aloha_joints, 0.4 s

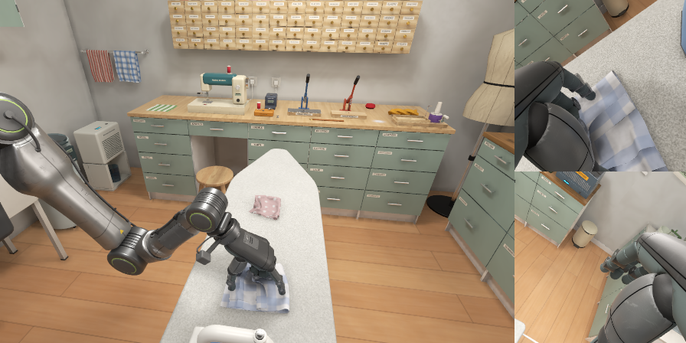R joints 121 7 35 13 -115 27, 709 44 1566, 0 0 -100, 100 0 0, 114, tips 18 -13 147, 25 124 148, 5 125 149, -15 125 145, -33 123 122. L joints 22 9 115 4 -102 12, 623 263 896, -5 0 -100, -100 -7 5, 70, tips 18 -2 148, 19 -128 145, 8 -52 89, -12 -48 79, -26 -47 71. Torso joints 771. Camera 686 -169 1469, -11 87 -48, 99 14 1
[0.389, 0.159, 2.001, 0.068, -1.784, 0.214, 0.61, 0.018, -0.002, 0.148, 0.019, -0.128, 0.145, 0.008, -0.052, 0.089, -0.012, -0.048, 0.079, -0.026, -0.047, 0.071, 2.113, 0.114, 0.614, 0.232, -2.005, 0.470, 1.00, 0.018, -0.013, 0.147, 0.025, 0.124, 0.148, 0.005, 0.125, 0.149, -0.015, 0.125, 0.145, -0.033, 0.123, 0.122, 0.771]

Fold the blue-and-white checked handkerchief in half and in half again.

[0.361, 0.150, 2.045, 0.063, -1.795, 0.207, 0.73, 0.018, 0.010, 0.147, 0.019, -0.133, 0.143, 0.008, -0.052, 0.089, -0.012, -0.048, 0.079, -0.025, -0.047, 0.071, 2.112, 0.114, 0.618, 0.232, -2.008, 0.471, 1.00, 0.018, -0.013, 0.147, 0.025, 0.124, 0.148, 0.005, 0.125, 0.149, -0.015, 0.125, 0.145, -0.033, 0.123, 0.122, 0.772]
